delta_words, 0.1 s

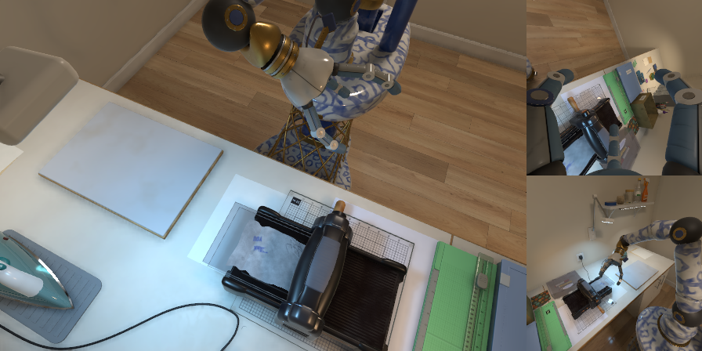R 169 417 383, 83 54 -12, 11 -37 -92, 126, tips 0 -71 147, 61 35 147, -61 35 147. Camera 1520, 2 86 51, 100 -2 0

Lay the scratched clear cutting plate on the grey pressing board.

R left 29 down 18 tipaway 4 cw 6 tipright 4 close 16t500506500i491495500m509495500
